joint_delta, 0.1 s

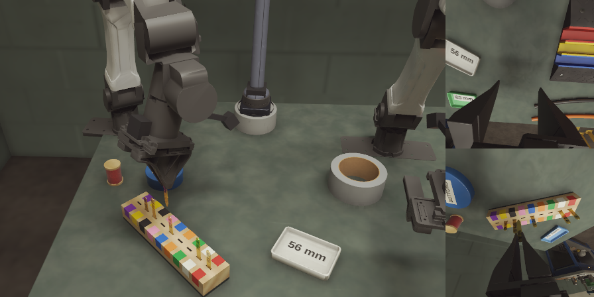R joints 34 14 91 69 111 73, 364 -120 111, 30 -24 -92, 64 77 1, 8. L joints 1 26 74 81 88 -2, 399 294 116, -1 -3 -100, 5 100 -3, 75. Camera 906 45 583, -80 -11 -59, -14 99 0

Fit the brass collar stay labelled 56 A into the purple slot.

R472417599471497474495
